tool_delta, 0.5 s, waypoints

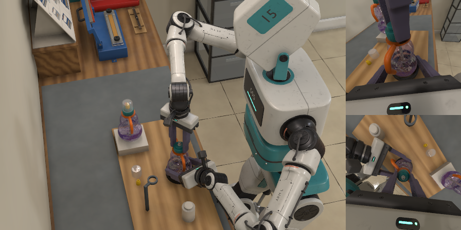R 8 1365 1238, 0 100 0, -82 0 58, 42. L 8 1480 1239, -47 53 71, 83 -1 56, 89. Camera 1533, -1 70 72, 100 1 0

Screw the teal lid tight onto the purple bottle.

R500500500499500618490 L500500499500499500490
